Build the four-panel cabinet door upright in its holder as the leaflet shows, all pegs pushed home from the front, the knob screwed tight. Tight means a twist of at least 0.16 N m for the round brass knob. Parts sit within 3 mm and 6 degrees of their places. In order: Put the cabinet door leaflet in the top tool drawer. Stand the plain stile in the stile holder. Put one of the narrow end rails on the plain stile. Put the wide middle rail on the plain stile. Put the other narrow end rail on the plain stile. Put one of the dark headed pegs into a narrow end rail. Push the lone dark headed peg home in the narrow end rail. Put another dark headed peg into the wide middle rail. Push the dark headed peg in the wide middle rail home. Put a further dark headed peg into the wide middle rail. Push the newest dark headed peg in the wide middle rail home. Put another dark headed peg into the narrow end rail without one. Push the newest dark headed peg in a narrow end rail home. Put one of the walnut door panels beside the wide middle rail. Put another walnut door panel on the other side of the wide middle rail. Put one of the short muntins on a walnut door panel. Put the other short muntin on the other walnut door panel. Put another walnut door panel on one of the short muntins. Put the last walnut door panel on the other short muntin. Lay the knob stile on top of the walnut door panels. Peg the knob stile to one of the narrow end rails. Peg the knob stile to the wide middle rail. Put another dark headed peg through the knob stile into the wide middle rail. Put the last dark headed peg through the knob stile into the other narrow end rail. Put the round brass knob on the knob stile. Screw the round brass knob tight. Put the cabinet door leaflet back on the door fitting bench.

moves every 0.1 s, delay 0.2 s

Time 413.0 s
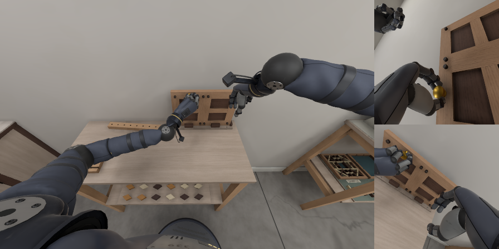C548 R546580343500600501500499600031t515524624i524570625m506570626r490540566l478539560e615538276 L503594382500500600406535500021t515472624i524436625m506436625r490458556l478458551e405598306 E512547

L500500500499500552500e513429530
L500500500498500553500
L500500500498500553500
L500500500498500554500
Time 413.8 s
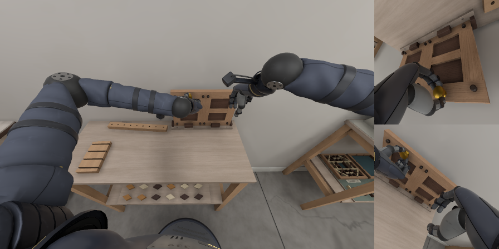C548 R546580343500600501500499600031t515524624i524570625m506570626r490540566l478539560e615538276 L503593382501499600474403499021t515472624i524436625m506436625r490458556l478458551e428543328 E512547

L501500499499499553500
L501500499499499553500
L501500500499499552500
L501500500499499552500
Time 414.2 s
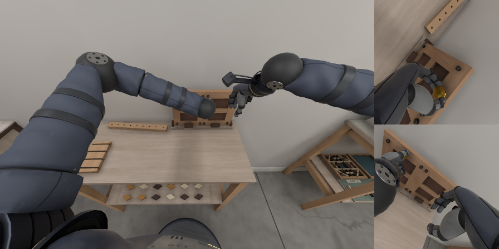C548 R546580343500600501500499600031t515524624i524570625m506570626r490540566l478539560e615538276 L503593382501499600544410499021t515472624i524436625m506436625r490458556l478458551e447537329 E512547

L501500499500500544500e535515495
L501500499500500533500e517520499
L500501499500500519500
hold
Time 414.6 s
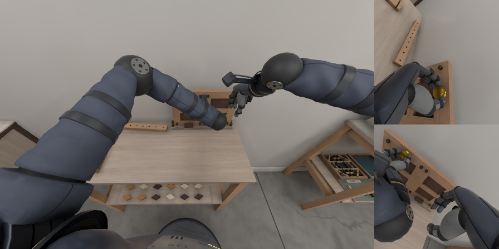C548 R546580343500600501500499600031t515524624i524570625m506570626r490540566l478539560e615538276 L503593382501500600594465499021t515472624i524436625m506436625r490458556l478458551e467539326 E512547

hold
hold
hold
hold
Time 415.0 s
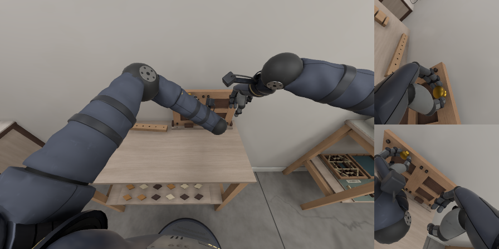C548 R546580343500600501500499600031t515524624i524570625m506570626r490540566l478539560e615538276 L503593382501500600598481499021t515472624i524436625m506436625r490458556l478458551e470542326 E512547

Lt500491498i499504499e496505502
L500500500500500497500t500496500i500502500m500502500
L500500500500500488500t500501500i500499500m500499500e485507505
L500500500500500476500t500502500i500498500m500498500
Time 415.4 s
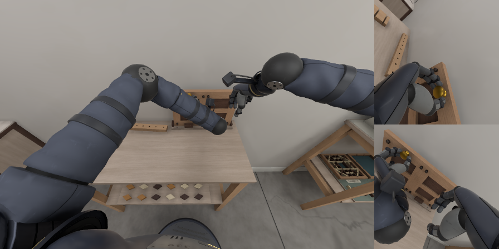C548 R546580343500600501500499600031t515524624i524570625m506570626r490540566l478539560e615538276 L503593382501500600598480499021t515472624i524436625m506436625r490458556l478458551e469543326 E512547

L499500500500500463500t500503500i500497500m500497500
L500500500501500453500t500503500i500497500m500496500
L500500500501500448500
L499500500500500447500i500497500m500497500r500500503l500501501
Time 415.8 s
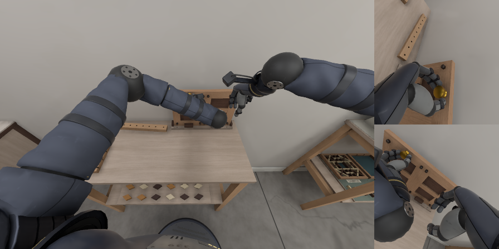C548 R546580343500600501500499600031t515524624i524570625m506570626r490540566l478539560e615538276 L503593382500500600580440500027t515475624i524433625m506433625r490458556l478458551e459545329 E512547

L498500500500501447500t500501500r500501504l501502505
L499500500501501448500r500502507l500501504
Re500499500 L499500500501500448500t500501500i499499500r500500504l500501503e447521491
L500500500501500447500r500499503l500500502
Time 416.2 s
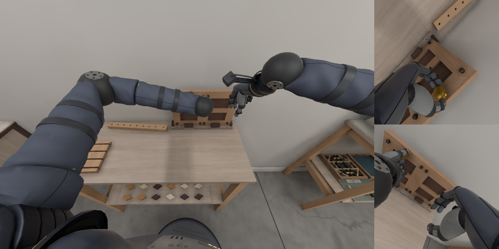C548 R546580343500600501500499600031t515524624i524570625m506570626r490540566l478539560e615538276 L503593382500500600503400500032t515477624i524430625m506429625r490459561l478460555e432552330 E512547

L500500499501501447500r500500502
L500501499501501448500r500500502l501500502
L500501499501501448500e463541476
L500501499502501448500r500501501l500500502
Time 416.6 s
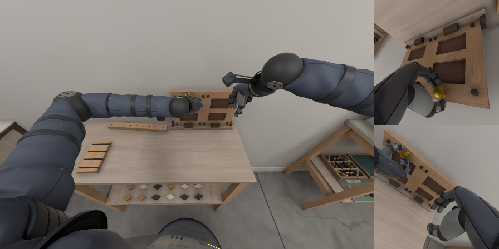C548 R546580343500600501500499600031t515524624i524570625m506570626r490540566l478539560e615538276 L503593382499500600437422500033t515477624i523429625m506429625r490459564l478460557e415561325 E512547

L501501499502501449500r500501501l500500502
L501502499501501451500
L500502499501501455500
L501502499502500458500r500500501e518567460
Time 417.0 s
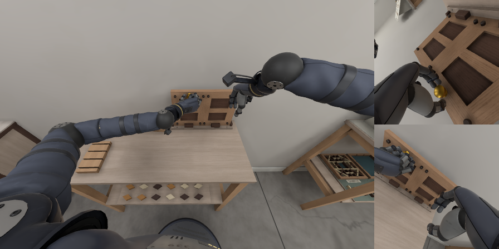C548 R546580343500600501500499600031t515524624i524570625m506570626r490540566l478539560e615538276 L503592382500501600400498500033t515477624i523429625m506429625r490460565l478461559e403590310 E512547

L501502499502500460500
L500503499502500462500e539560456
L499505500501499464500
L501504500500499462500e535527480
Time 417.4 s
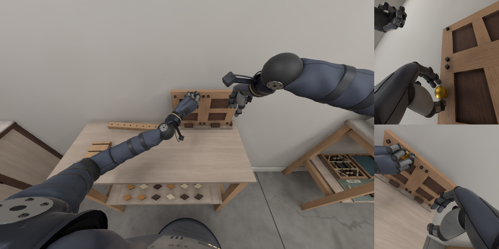C548 R546580343500600501500499600031t515524624i524570625m506570626r490540566l478539560e615538276 L503592382501501600413550500033t515477624i523429625m506429625r490460566l478460560e410611297 E512547

L502502499501499457500e531514494
L502500499501500453500
L502500499501500450500
L502500499501500448500
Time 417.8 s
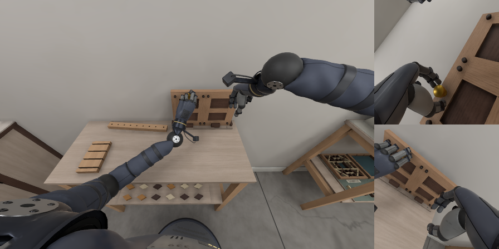C548 R546580343500600501500499600031t515524624i524570625m506570626r490540566l478539560e615538276 L502593382500501600458591500033t515477624i523429625m506429625r490460566l478460560e425624287 E512547

L502500499501500447500
L502500500500499449500
L501501500499499458500
L501501500499499470500
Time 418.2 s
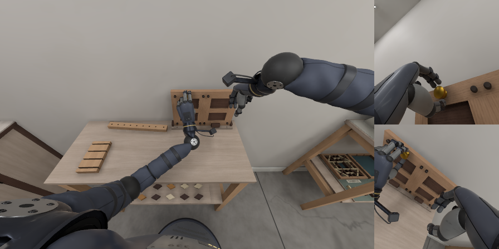C548 R546580343500600501500499600031t515524624i524570625m506570626r490540566l478539560e615538276 L503593382501499600534594500033t515477624i523429625m506429625r490460566l478460560e444627286 E512547

L500500499500500484500
L500500500
hold
L500500500
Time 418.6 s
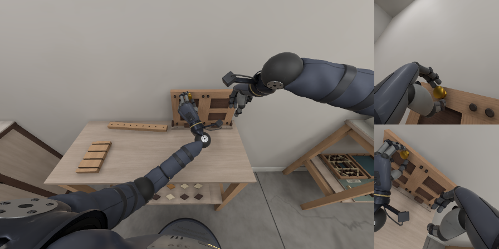C548 R546580343500600501500499600031t515524624i524570625m506570626r490540566l478539560e615538276 L503593382501499600566575500033t515477624i523429625m506429625r490460566l478460560e457627285 E512547

Lt500496500i500504500m500505500
hold
Li500504500m500505500
Lt500497500i500504500m500506500
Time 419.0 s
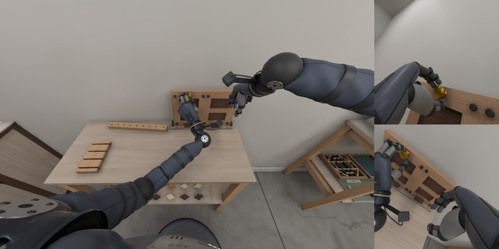C548 R546580343500600501500499600031t515524624i524570625m506570626r490540566l478539560e615538276 L503593382501500600566575500029t515476624i523431625m506431626r490460566l478460560e457627285 E512547

Lt500497500i500504500
Lt500501500i500505500m500500499
Lt501494499i500503499m500504498r500500499
Lt502481495i499507498m499510496r500500497l501500498
Lt502478493i499509497m499512496
Lr500500497l501500497
L500500500500500503500t502479493i498511496m500512495r500500497
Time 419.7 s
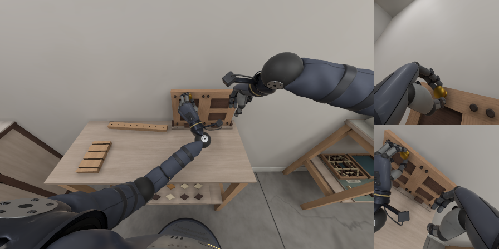C548 R546580343500600501500499600031t515524624i524570625m506570626r490540566l478539560e615538276 L503593382501500600566575500021t515472624i524436625m506436625r490460565l478460559e457627285 E512547

L500499500499499513500l501500498
L500499500499499525500i498511497r500500497l501500498
L500499500499500538500
L500500500499501548500r500499497l500500498
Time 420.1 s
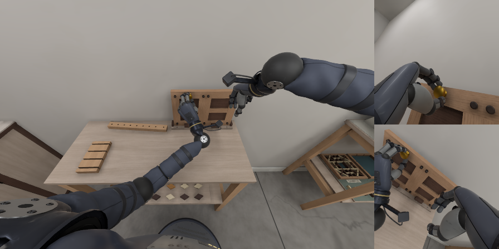C548 R546580343500600501500499600031t515524624i524570625m506570626r490540566l478539560e615538276 L503593382500500600559581500020t515471624i523436625m506437625r490460562l479460556e455627285 E512547

L499500500499501552500t502478492l500500498
L500500499499501552500r500499497l500500498
L500500499500501549500t502475491i498513496m499513495l500499498
L500501500499501546500t502471489i498515495m499516494r500499498
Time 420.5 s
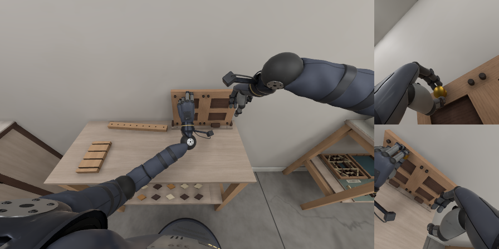C548 R546580343500600501500499600031t515524624i524570625m506570626r490540566l478539560e616538276 L503593382500501600496600499020t516471624i523436625m506437625r490459559l479460554e437627287 E512547

L500500501499500542500
L500500500500501538500r499499499l500499499e472483511
L500500500500501536500m500515493r499498499
L500499500500500537500t501473490i498513495m500513494e461452537
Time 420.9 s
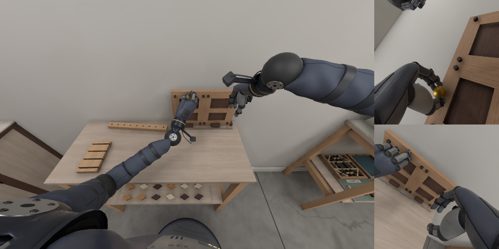C548 R546580344500600501500499600031t515524624i524570625m506570626r490540566l478539560e615538277 L503593382499501600432573498019t516471624i524436625m506437626r490458556l478459552e422623287 E512547

L501500500499500539500t502470488i498515494m500514493r500499500
L500500501498500542500i498515495
L500500500498501545500i498514495
L499501500498501547500t501470488
